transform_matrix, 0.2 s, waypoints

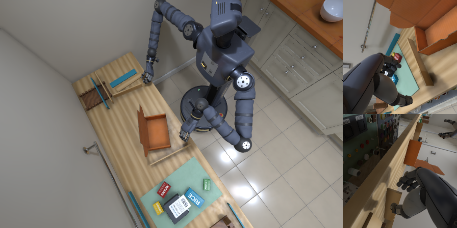R 450 -337 841, 88 -1 -47, 2 100 1, 43, tips 14 18 124, 21 76 126, 4 76 125, -13 76 121, -28 78 110. L 446 247 996, 8 42 -90, -100 4 -7, 75, tips 15 -2 125, 21 -91 125, 4 -92 125, -13 -92 122, -27 -92 108. Base. Camera 610 376 1995, -14 -28 -95, -82 58 -5
right matrix: -0.474 0.015 0.880 0.450 0.013 1.000 -0.011 -0.337 -0.880 0.006 -0.474 0.841; gripper: 0.043; thumb: 0.014 0.018 0.124; index: 0.021 0.076 0.126; middle: 0.004 0.076 0.125; ring: -0.013 0.076 0.121; little: -0.028 0.078 0.110
left matrix: -0.007 -0.997 0.083 0.446 -0.907 0.041 0.419 0.247 -0.421 -0.073 -0.904 0.996; gripper: 0.075; thumb: 0.015 -0.002 0.125; index: 0.021 -0.091 0.125; middle: 0.004 -0.092 0.125; ring: -0.013 -0.092 0.122; little: -0.027 -0.092 0.108
base: 0.000 0.000 0.000

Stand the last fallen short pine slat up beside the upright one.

right matrix: -0.486 0.021 0.873 0.433 0.010 1.000 -0.019 -0.383 -0.874 0.000 -0.486 0.847; gripper: 0.056; thumb: 0.015 0.011 0.124; index: 0.021 0.083 0.126; middle: 0.004 0.083 0.125; ring: -0.013 0.083 0.121; little: -0.028 0.085 0.110
left matrix: -0.007 -0.997 0.083 0.447 -0.907 0.041 0.420 0.247 -0.422 -0.073 -0.904 0.996; index: 0.021 -0.092 0.125; little: -0.027 -0.094 0.107
